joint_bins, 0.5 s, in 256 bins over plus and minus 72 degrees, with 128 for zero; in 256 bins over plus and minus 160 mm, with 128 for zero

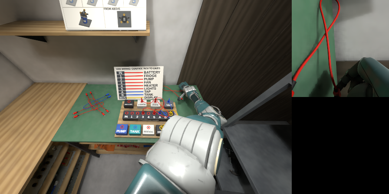R joints -25 48 37 51 35 -13 -28, 201 -846 838, -18 -66 -73, 92 -38 11, 0, tips 13 36 123, 17 58 125, 6 43 70, -10 40 62, -21 40 56. Torso joints 802. Base. Head -54 49. Camera 96 -70 1520, 39 -52 -76, -80 -59 0

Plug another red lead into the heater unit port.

126 128 131 131 127 126 129 0 129 128 128 128 128 128 128 128 126 128 128 126 128 129 125 128 128 128 128 128 128
